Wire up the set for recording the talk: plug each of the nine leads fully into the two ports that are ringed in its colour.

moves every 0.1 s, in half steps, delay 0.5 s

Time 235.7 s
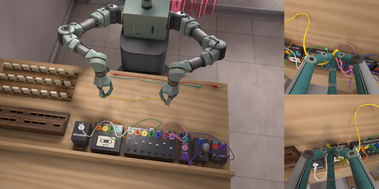C560 R456835443510594467568469433004t500486646i509502644m493501642e404788515 L538833432479595476585530544008t500519647i508499643m492499643e608786487

R493574417 L475574410
R497588446 L489592440
R500590474 L498596468
R502580488 L499586486
R503554497 L501560496
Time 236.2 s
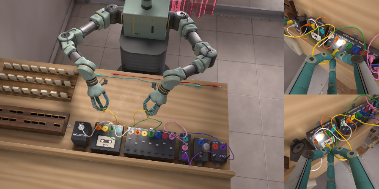C560 R455829418529578444542438434004t500486646i509502644m493501642e404798512 L515825411452579461560561552008t500519647i508499643m492499643e596793480

hold
R502508501 L502512501
hold
hold
hold
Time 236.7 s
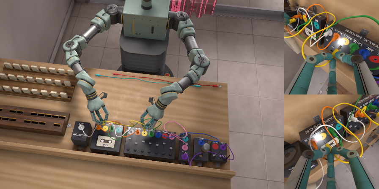C560 R454845408530577443540436435004t500486647i509502644m493501642e409809507 L512842400451577459557564551008t500519647i508499643m492499643e588805476

hold
hold
R503496505 L502496504
R505496504
hold
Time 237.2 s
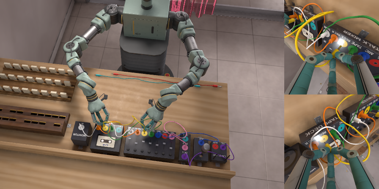C560 R454848408530576443540436435004t500486647i509502644m493501642e409811507 L512845399451577459557564551008t500519647i508499643m492499643e588807476

hold
hold
hold
R502508504497498497500 L503504503504502501500
R503518505494498495500 L503512503509506502500
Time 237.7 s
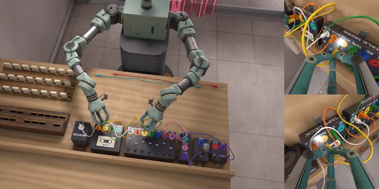C560 R454848408530577443540436435004t500486647i509502644m493501642e409811507 L512845400451577459557564551008t500519647i508499643m492499643e588807476

R503524505
R503520503 L500508503507504501500
R501510498 L499506504
R500504497 L501508506
R500504500 L502512504
R499506504 L502512504
L503508503
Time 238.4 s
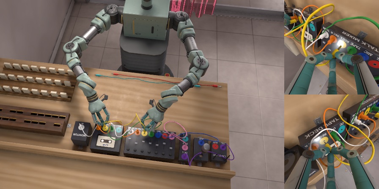C560 R455850408531575442540434436004t500486647i509502644m493501642e408813508 L512846400450578462558563552008t500519647i508499643m492499643e587808476

R499506507
hold
L500498503
hold
hold
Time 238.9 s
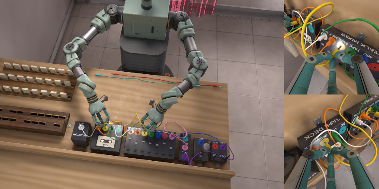C560 R455852408532574441539433437004t500486646i509503644m493502642e408815508 L512849400450579464559562553008t500519647i508499643m492499643e587810476

R500504503
hold
hold
hold
R500504503
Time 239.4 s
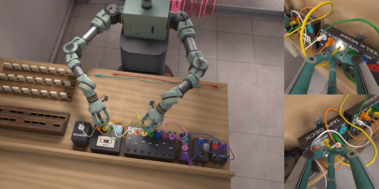C560 R455852408532574441539433437004t500487646i508504644m493502643e408815508 L513849400450579464559562553008t500519647i508499643m492499643e587810476

hold
hold
R500500503
R502494501
R502486501
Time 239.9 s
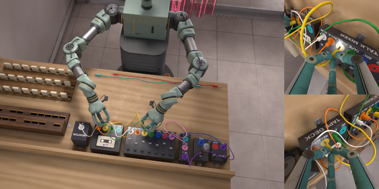C560 R455852408532574441539433437004t500487646i508504644m493502643e408815508 L513849400450579464559562553008t500519647i508499643m492499643e587810476

R502480501
R502478501
R503478503
hold
hold
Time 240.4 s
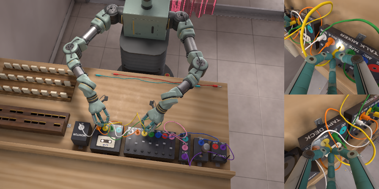C560 R454852408532574441539433437004t500487646i508504644m493502643e408815508 L513849400450579464559562553008t500519647i508499643m492499643e587810476

R500496503
hold
hold
hold
R500500503491498492500
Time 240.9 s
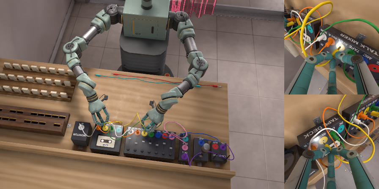C560 R455849408532574441539433437003t500486646i507502643m493502643e408813508 L512849400450579464559562553008t500519647i508499643m492499643e587810476

R499502504486496486500
R498508506484496485500
R499512507
R501514506
R503512503
R501510498
R501506496
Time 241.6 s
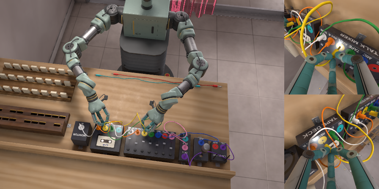C560 R455849408534572439538430439003t500486646i507502643m493502643e407815509 L513849400450579464559562553008t500519647i508499643m492499643e587810476

R500504500
R499506504
hold
hold
hold
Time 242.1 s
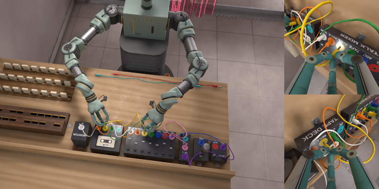C560 R455852408538567436536426443003t500486646i507502643m493502643e405819511 L513849400450579464559562553008t500519647i508499643m492499643e587810476

hold
R500498503
R502492501
R502486501
R502480501
